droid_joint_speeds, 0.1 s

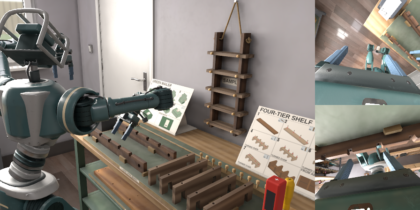R joints 97 45 -109 100 -49 86 71, 348 -160 112, -58 25 -78, -40 -92 0, 90. L joints 148 46 -124 98 -52 98 -138, 408 254 356, 0 0 -100, 0 -100 0, 110. Torso joints 350. Base. Camera -692 -939 643, 84 46 -28, 48 -88 0

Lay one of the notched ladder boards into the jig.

[0.27, 0.44, -0.09, 0.31, -0.27, 0.07, -0.04, 0.54, 0.00, -0.01, 0.01, -0.02, 0.01, 0.01, 0.00, 0.00, -0.006, 0.000, 0.000, 0.00]
